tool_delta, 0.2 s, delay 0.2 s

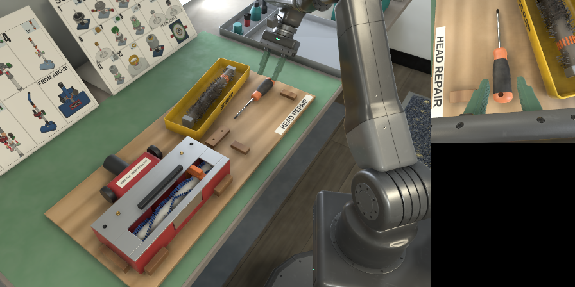R 141 670 902, -35 82 -45, -79 0 62, 41. Base. Camera 1600, -3 74 67, 100 3 0

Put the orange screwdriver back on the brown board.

R516500412500500500500 B500500500
